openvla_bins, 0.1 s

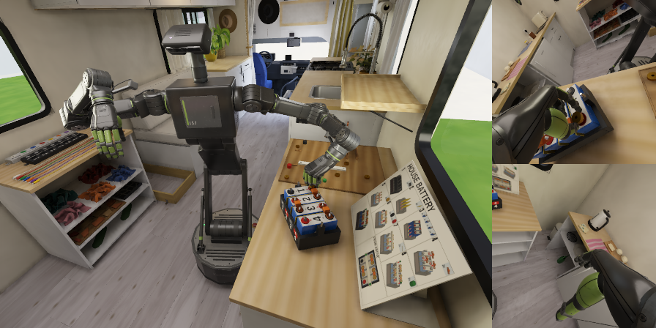R -423 -61 754, 6 83 56, 32 51 -79, 96, tips 15 -12 123, 21 106 124, 4 106 125, -13 107 122, -28 104 102. L 269 82 905, 6 83 55, 98 -14 11, 4, tips 5 -33 124, 26 -60 126, 7 -44 69, -10 -42 62, -21 -40 56. Base. Camera 726, -7 -83 -56

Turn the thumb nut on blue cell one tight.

128 128 128 128 128 128 255 128 128 128 128 128 128 128 128 128 128 128 128 128 128 128 128 128 128 128 128 128 1 122 139 131 133 119 132 128 128 128 128 128 128 128 128 128 128 128 128
